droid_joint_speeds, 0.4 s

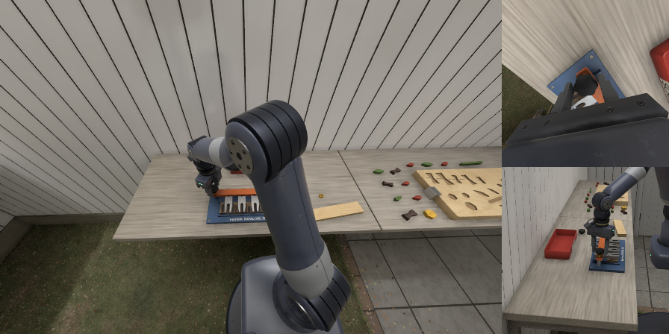R joints -39 37 85 0 59 -30, 423 293 89, 0 0 -100, 93 -36 0, 48. Torso joints 499. Base. Camera 19 152 673, 66 -3 -75, -4 -100 0

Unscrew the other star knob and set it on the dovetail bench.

[0.00, -0.01, 0.01, 0.02, -0.02, 2.22, 0.56, 0.000, 0.000, 0.000, 0.000]
